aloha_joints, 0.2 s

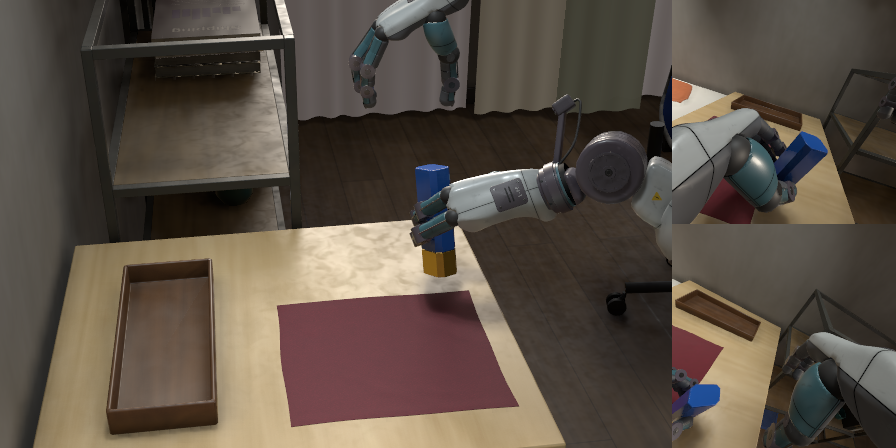R joints 109 31 -107 122 48 -80 100, 601 20 237, 0 0 -100, 100 0 0, 89, tips 22 3 153, 30 113 155, 6 113 154. L joints 0 22 -10 131 3 -52 77, 558 153 105, 47 -59 -66, -81 -58 -7, 29, tips 21 -32 153, 30 -81 155, 6 -82 154. Torso joints 534. Camera 615 1312 757, 6 -87 -49, -100 -6 -2
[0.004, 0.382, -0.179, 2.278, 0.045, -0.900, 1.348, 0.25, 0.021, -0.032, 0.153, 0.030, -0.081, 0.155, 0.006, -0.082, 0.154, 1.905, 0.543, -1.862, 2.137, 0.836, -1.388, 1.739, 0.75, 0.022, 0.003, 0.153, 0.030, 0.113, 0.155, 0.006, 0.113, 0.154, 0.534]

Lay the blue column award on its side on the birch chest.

[0.080, 0.466, -0.206, 2.287, 0.077, -1.049, 1.287, 0.12, 0.024, -0.055, 0.147, 0.030, -0.066, 0.150, 0.006, -0.074, 0.152, 1.907, 0.544, -1.860, 2.139, 0.837, -1.390, 1.739, 0.59, 0.022, 0.014, 0.153, 0.030, 0.103, 0.155, 0.006, 0.102, 0.154, 0.533]
